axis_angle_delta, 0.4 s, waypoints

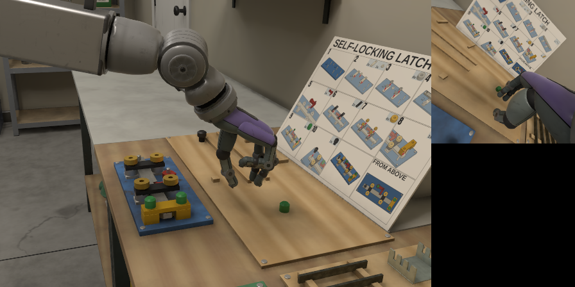R 511 595 74, 0 -1 -100, 44 90 -1, 25, tips 15 27 122, 24 67 123, 7 68 123, -8 32 78, -18 32 70. Base. Camera 919 89 376, -64 68 -35, 72 69 3

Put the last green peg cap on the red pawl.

position: 3.0 4.8 -1.4; rotation: 0.83 -0.54 -0.14 0.4; gripper: 2.5; thumb: 0.0 0.0 0.0; index: 0.0 0.0 0.0; middle: 0.0 0.0 0.0; ring: 0.0 0.0 -0.1; little: 0.0 0.0 0.1
base: 0.0 0.0 0.0
